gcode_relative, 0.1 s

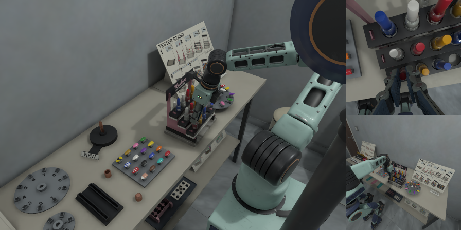R 374 -199 121, 23 2 -97, 6 -100 0, 13. Base. Camera -22 472 796, 46 -60 -65, -79 -61 0

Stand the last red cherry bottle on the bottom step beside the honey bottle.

G91 G1 X0.0 Y0.0 Z0.0 A0.0 B0.0 C0.0 S23.1
